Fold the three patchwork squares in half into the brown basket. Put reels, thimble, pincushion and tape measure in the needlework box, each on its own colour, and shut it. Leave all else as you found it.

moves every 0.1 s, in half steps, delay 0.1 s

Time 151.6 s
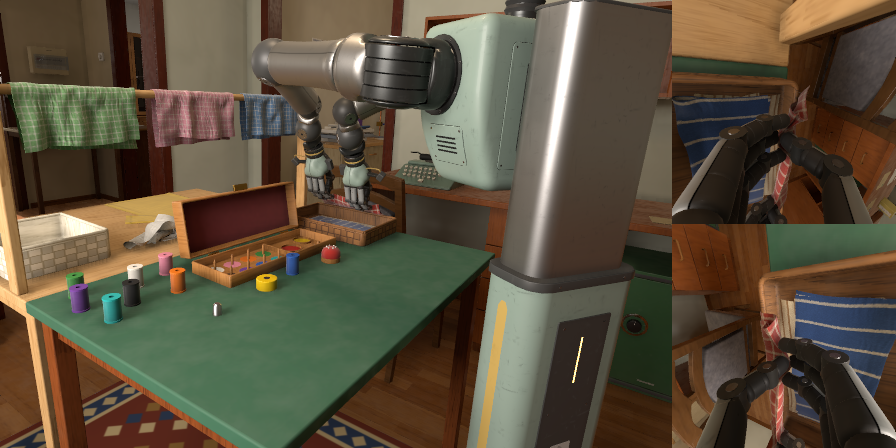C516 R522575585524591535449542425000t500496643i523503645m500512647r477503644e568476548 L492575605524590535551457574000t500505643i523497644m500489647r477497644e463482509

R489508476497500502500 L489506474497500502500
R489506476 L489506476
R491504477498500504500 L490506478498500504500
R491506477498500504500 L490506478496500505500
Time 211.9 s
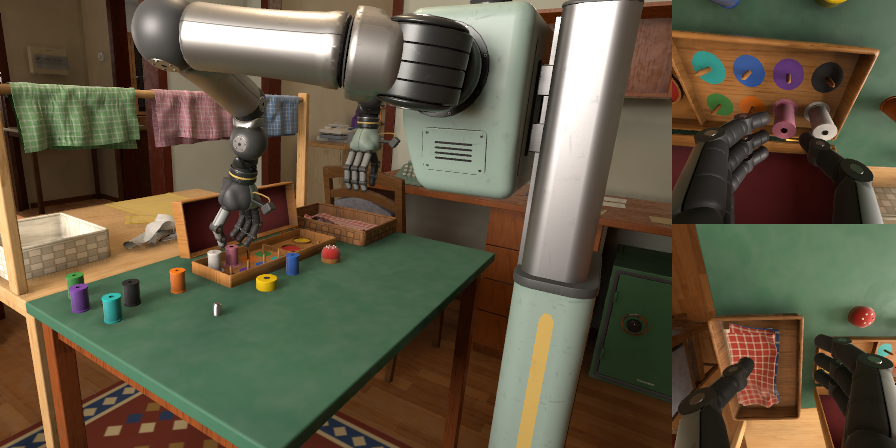C516 R520553553500600500447500415069t500456645i523543646m500543647r477543646e582461586 L441579495479597515441500420033t500527645i523475647m500475647r477475647e440480418

L491478480489500485500t500504500i500496500m500496500r500496500
L482478469483500478500t500501500i500499500m500499500r500499500
L479482459482500476500t500504500i500496500m500496500r500496500e504472500
L477488453485500478500t500504500i500496500m500496500r500496500e505468497
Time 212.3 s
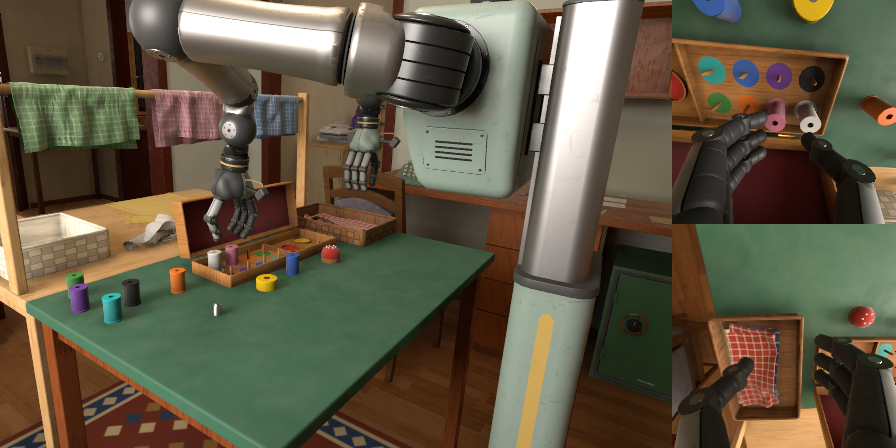C516 R520553553500600500447500415069t500456645i523543646m500543647r477543646e582461586 L439574491489599507441500419039t500529645i523472647m500472647r477472647e440477417

L476492451492500486500e502478483
L474498448e497490463
L469502439499500498500
L464502433
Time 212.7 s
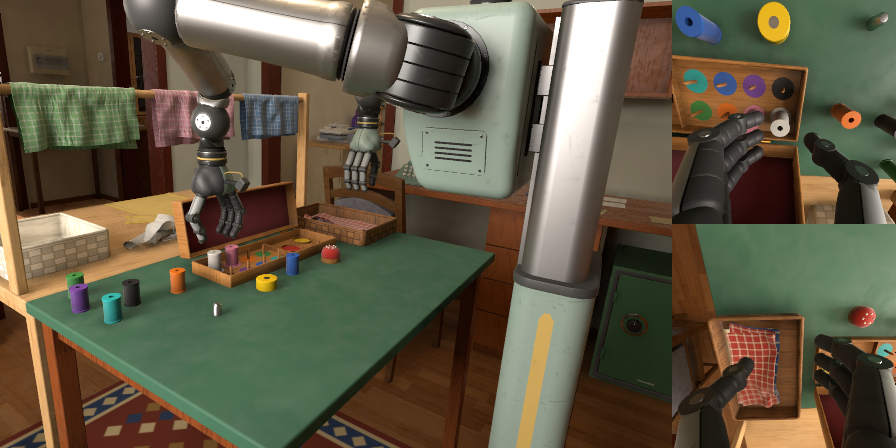C516 R520553553500600500447500415069t500456645i523543646m500543647r477543646e582461586 L434572480500600500441500419046t500532645i523469647m500469647r477469647e440472412

L464504433
L465504435
L469502442
L475504452
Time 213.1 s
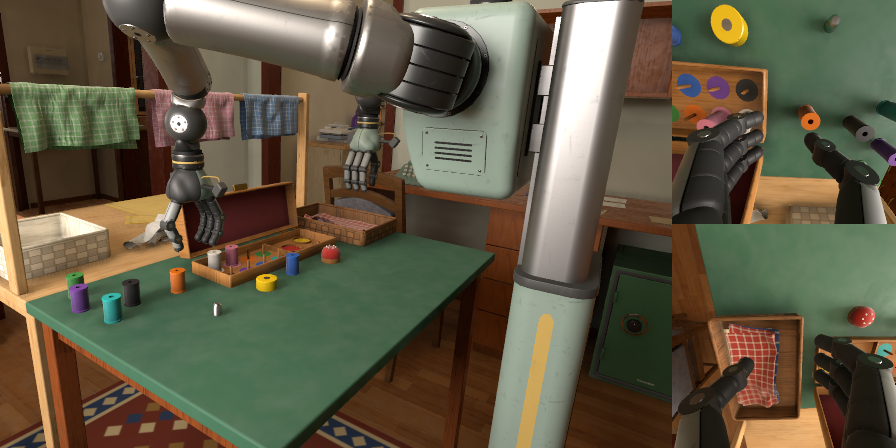C516 R519553553500600500447500415069t500456645i523543646m500543647r477543646e582461586 L426573466500600500441500419047t500533645i523468647m500468647r477468647e440473399

L485508470
L491512484e501496497
L494514494
L496514498
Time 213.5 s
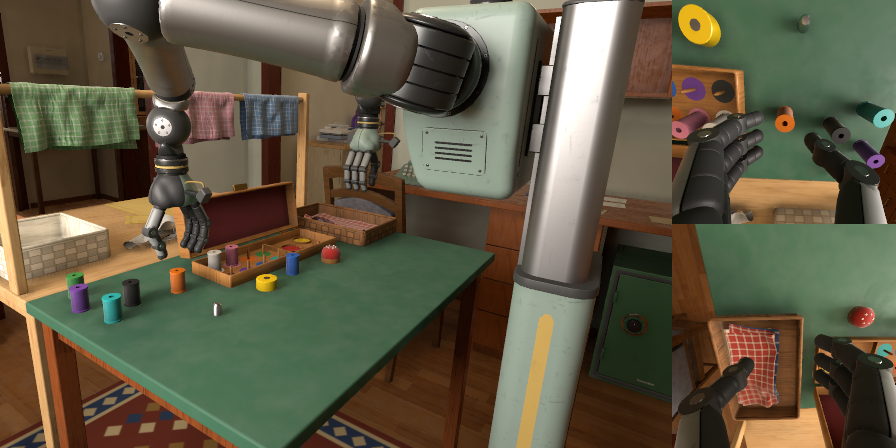C516 R519553553500600500447500415069t500456645i523543646m500543647r477543646e582461586 L422574459501600500441500419047t500533645i523468647m500468647r477468647e440473394

L499512498
hold
hold
hold
